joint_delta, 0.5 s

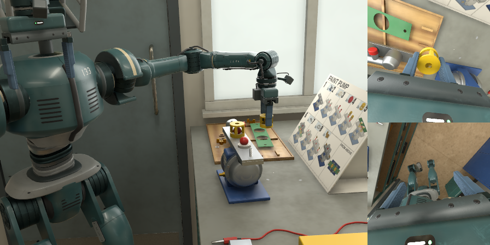R joints 155 37 -112 103 -37 100 -119, 319 -148 425, 0 0 -100, 0 -100 0, 110. L joints 61 90 -58 85 -90 93 45, 366 585 146, 0 0 -100, 76 -65 0, 44. Torso joints 409. Base. Camera 1057 -465 558, -69 65 -31, 70 71 -6

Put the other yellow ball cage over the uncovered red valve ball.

L574388573599478654692492 B500500500
